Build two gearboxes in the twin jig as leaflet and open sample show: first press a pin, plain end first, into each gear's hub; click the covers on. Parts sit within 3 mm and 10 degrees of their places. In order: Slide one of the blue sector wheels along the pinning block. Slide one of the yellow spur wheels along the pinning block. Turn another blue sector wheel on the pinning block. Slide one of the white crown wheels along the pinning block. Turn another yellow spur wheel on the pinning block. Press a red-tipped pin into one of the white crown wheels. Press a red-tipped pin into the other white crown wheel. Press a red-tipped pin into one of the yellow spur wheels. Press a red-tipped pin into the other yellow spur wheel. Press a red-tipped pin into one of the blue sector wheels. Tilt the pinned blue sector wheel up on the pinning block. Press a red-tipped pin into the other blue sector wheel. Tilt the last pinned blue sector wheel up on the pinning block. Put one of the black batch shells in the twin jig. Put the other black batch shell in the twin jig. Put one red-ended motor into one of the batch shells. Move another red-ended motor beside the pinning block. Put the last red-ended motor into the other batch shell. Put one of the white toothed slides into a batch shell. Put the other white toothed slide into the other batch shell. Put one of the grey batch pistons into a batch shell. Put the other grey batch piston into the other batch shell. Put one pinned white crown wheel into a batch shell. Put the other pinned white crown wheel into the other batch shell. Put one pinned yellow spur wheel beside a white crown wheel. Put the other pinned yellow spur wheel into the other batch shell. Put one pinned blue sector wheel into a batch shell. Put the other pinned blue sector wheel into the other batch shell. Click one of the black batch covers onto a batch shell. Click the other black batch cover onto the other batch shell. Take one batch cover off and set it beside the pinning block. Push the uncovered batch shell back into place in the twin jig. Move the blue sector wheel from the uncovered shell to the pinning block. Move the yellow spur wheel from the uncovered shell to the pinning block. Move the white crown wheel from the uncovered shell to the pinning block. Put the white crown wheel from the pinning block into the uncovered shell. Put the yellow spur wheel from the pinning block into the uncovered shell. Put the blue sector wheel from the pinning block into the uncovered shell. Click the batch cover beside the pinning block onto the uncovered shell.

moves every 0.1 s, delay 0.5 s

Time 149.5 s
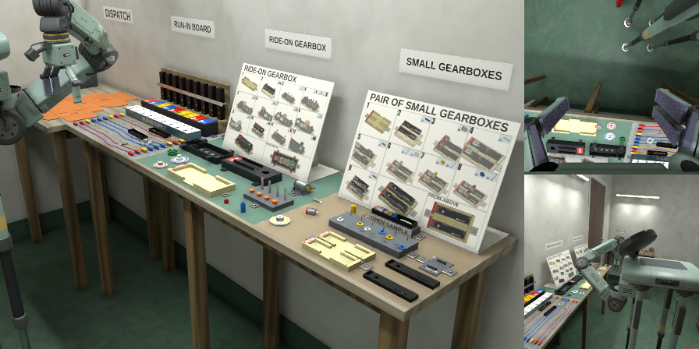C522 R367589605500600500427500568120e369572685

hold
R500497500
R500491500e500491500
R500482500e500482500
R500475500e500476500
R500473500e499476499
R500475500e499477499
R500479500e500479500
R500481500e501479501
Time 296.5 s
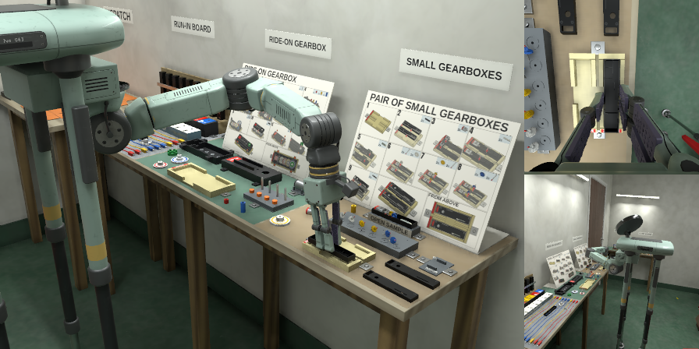C522 R536647517512598487424500435024e485583604

R500500500501500500500
R500503500
R500505500
R500507500
R500506500
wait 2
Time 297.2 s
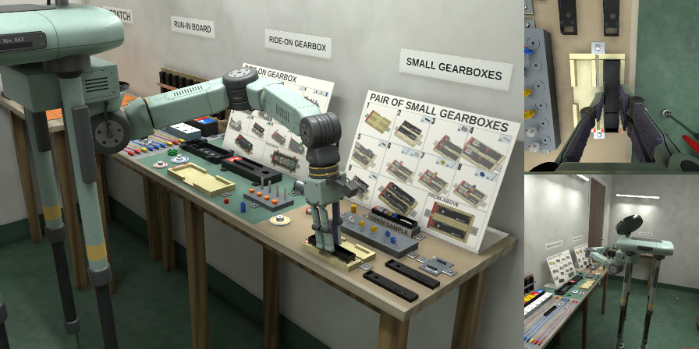C522 R536647517512599487424501435024e486583604

R500502500
R500500500500500500510
R500500500500500500509
hold
hold
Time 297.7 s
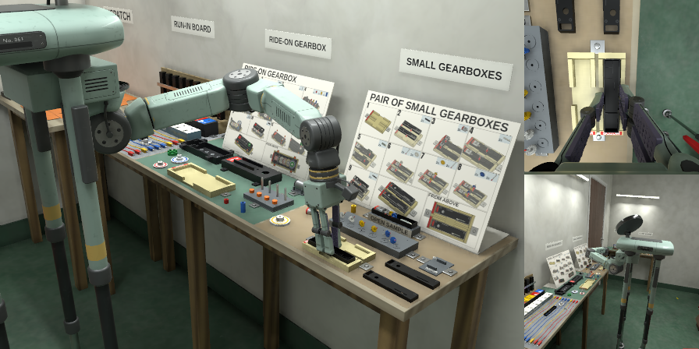C522 R536649517511599487424501435024e486584604

hold
R500496500
R500492500
R500487500
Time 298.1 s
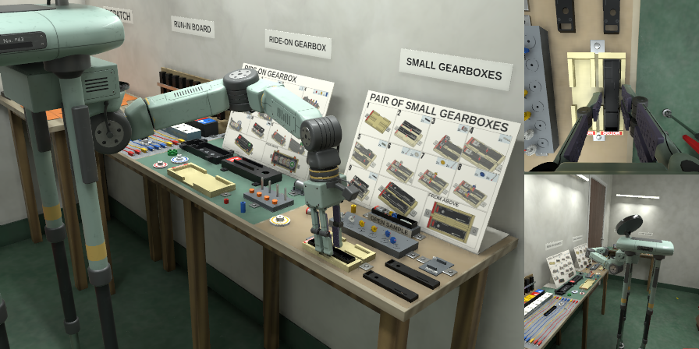C522 R536649517511599488424500435033e486584604

R500486500
R500487500
R500489500
hold
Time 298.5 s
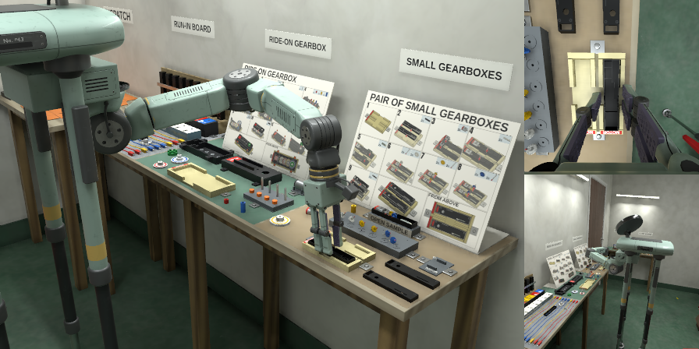C522 R536647517511599487424501435033e486583604

R500498500
hold
hold
R495488508
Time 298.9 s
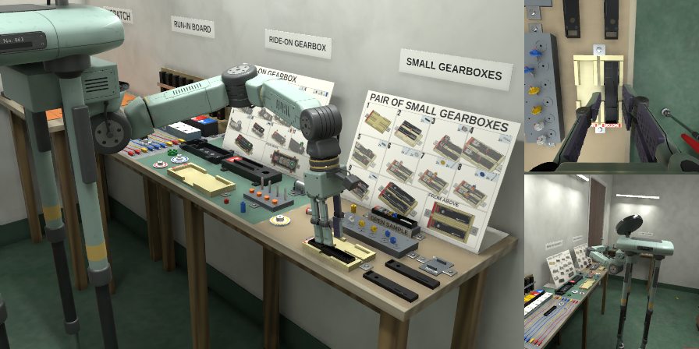C522 R536642517511599487424500435033e485580604

R489476517
R483465525
R478463530501500501500
R474471537
R470483543501501501500
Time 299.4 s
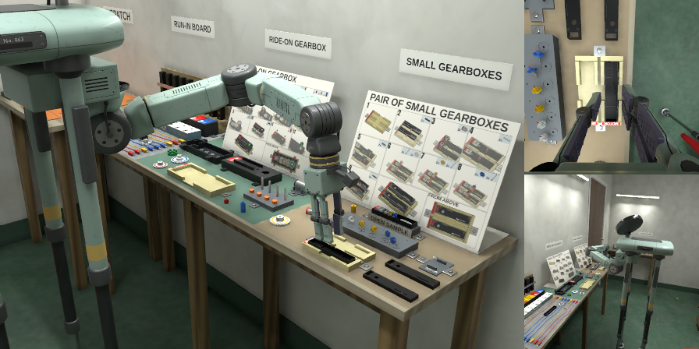C522 R535640518511599488424501435033e484579605

R468492546501501501500
R468498545501500502500
R468500546501500502500
R467501547e465505541
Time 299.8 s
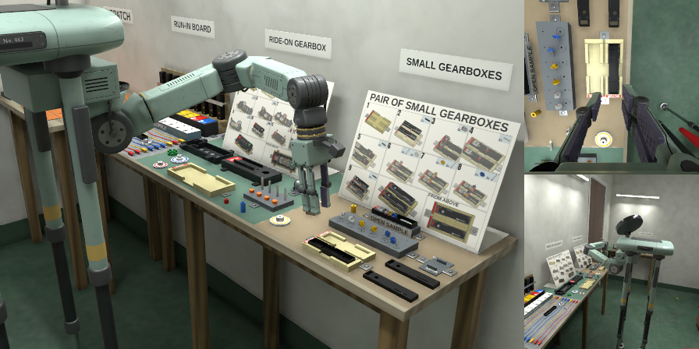C522 R527626530511599488424501435033e477571617

R466500549501501502500e461507541
R466500548e458507538
R467500547e455507534
R468501546501500501500e454509531
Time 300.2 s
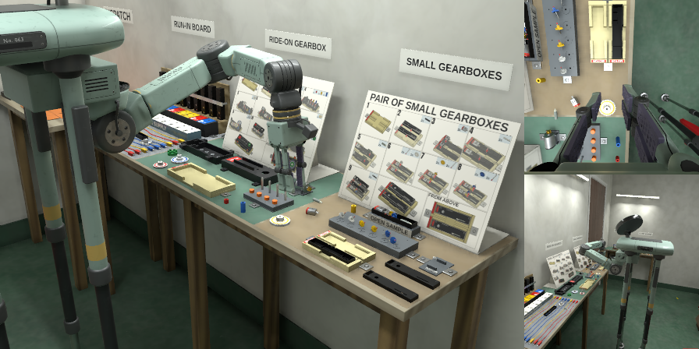C522 R514624549510599489424501435033e464569635

R468501547502500502500
R467500547
R466500548
R467500547
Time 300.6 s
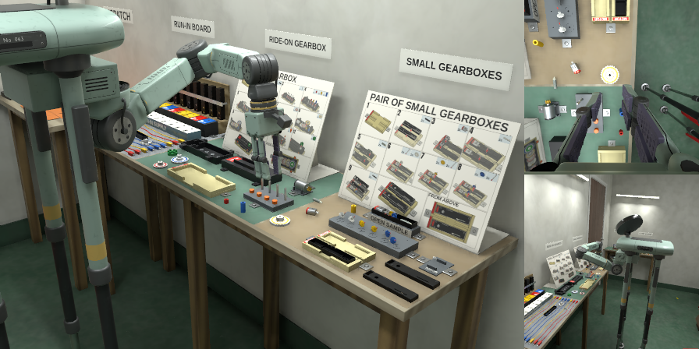C522 R500624569510599490423501436033e446572652

R468501547501501502500
R468501547
R468500546
R466500548502500501500
